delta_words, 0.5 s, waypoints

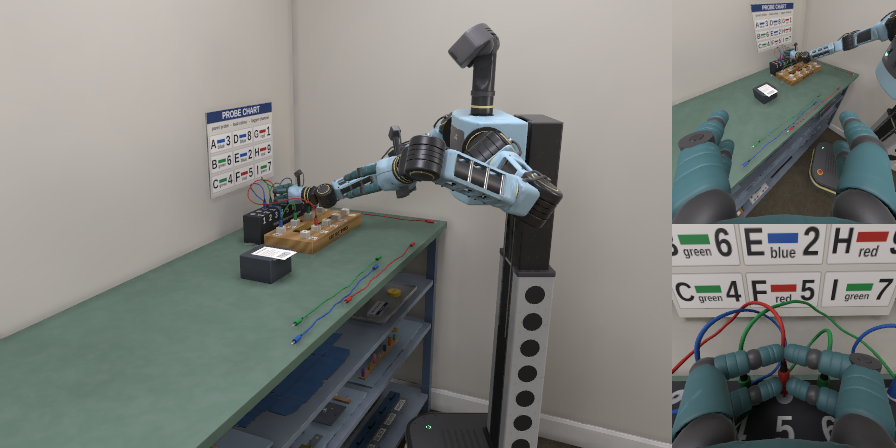R -233 546 2258, -90 6 43, 43 0 90, 0, tips 19 -7 109, 19 7 109, -19 10 108, -19 -10 108. L 92 293 1297, -31 40 86, 94 0 33, 112, tips 19 66 131, 19 -66 131, -19 -66 131, -19 66 131. Base. Camera 685, 0 28 96, 100 0 0

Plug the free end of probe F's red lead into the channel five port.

R left 1 down 1 away 1 tipaway 0 open 20t500489500i500511500m500508501r500491501 L left 1 away 1t500500500
